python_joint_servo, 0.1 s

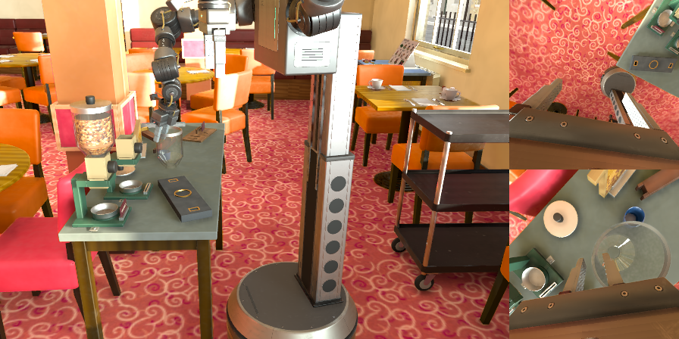R joints 83 16 -126 100 -66 -28 39, 497 -217 143, 25 -23 -94, -68 -73 0, 32. L joints -15 132 12 114 -65 33 132, 406 489 516, 0 0 -100, 0 -100 0, 110. Torso joints 911. Base. Camera 584 1456 668, -25 -89 -37, -96 27 1
right.servo_j([1.450, 0.278, -2.193, 1.741, -1.160, -0.497, 0.684])
right.gripper.move(0.032)
left.servo_j([-0.270, 2.297, 0.218, 1.987, -1.135, 0.574, 2.301])
left.gripper.move(0.110)
torso.move(0.911)
base.move(0.000, 0.000, 0.000)

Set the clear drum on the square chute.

right.servo_j([1.450, 0.277, -2.193, 1.739, -1.159, -0.496, 0.683])
right.gripper.move(0.000)
